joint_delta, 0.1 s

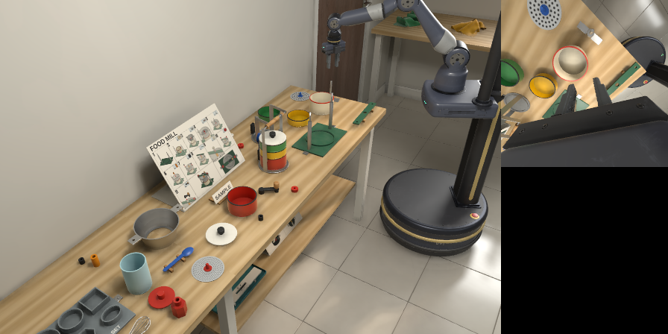R joints 4 50 54 0 76 56, 636 -43 251, 0 0 -100, -87 -49 0, 35. Torso joints 571. Base. Camera 688 2139 1182, 15 -80 -59, -99 -15 -5

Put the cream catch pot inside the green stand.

R508500519500479490500
